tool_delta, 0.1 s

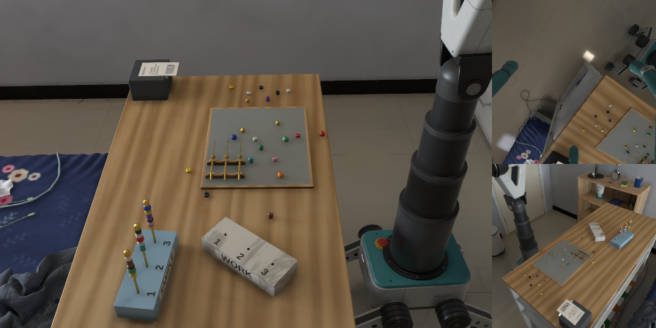R 158 601 1617, 0 100 -1, 5 -1 -100, 175, tips 0 -96 200, 83 48 200, -83 48 200. Base. Camera 1729, -2 66 75, 100 4 0

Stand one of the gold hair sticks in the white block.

R500501499500500500500 B503534505
